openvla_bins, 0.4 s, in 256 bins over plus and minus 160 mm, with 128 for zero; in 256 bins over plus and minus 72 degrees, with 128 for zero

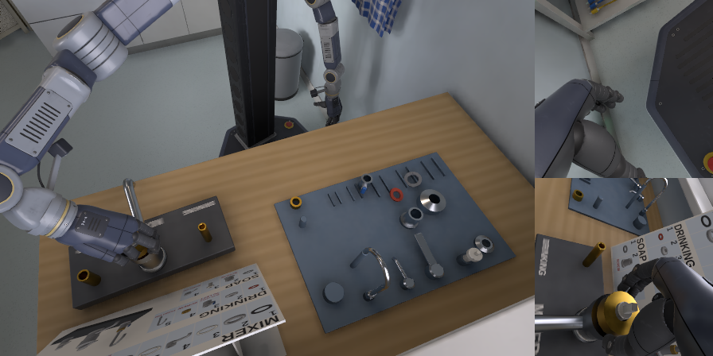R -251 121 575, 0 50 86, 99 12 -7, 55, tips 15 11 125, 23 82 126, 6 81 125, -10 40 66, -21 39 60. L 251 -290 1404, -28 9 96, -51 -86 -6, 96, tips 15 12 123, 21 -106 124, 4 -106 125, -13 -107 122, -28 -104 102. Base. Camera 1505, 0 -50 -86

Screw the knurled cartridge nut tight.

128 128 128 129 147 161 89 128 139 126 128 123 128 128 123 127 128 128 126 128 128 126 128 128 128 128 128 128 255 128 128 128 128 128 128 128 128 128 128 128 128 128 128 128 128 128 128
